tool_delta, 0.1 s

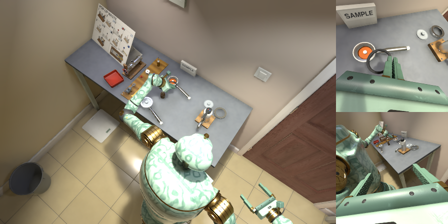R 457 1171 159, -46 36 81, 88 7 47, 110. L 79 1347 893, 66 72 23, 34 0 -94, 3. Base. Camera 1456, 3 89 46, 100 -3 0

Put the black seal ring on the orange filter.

R500500500 L490479517504500497503 B500500500
